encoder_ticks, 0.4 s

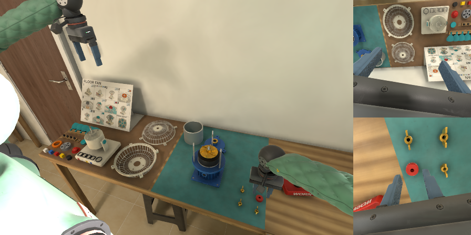R joints 100 62 -123 118 -98 67 -136, 641 -345 833, 0 0 -100, -21 98 0, 40. L joints 138 69 -102 124 123 -107 54, 516 348 1335, 0 0 -100, 8 100 0, 110. Torso joints 667. Base. Camera 108 -363 1571, 64 49 -59, 56 -82 -8
3186,2754,653,3395,937,2808,504,40,3616,2830,884,3457,3442,835,2660,110,667,0,0,2048

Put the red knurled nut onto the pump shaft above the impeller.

3152,2743,650,3377,911,2782,510,40,3616,2830,884,3457,3442,835,2660,110,667,0,0,2048
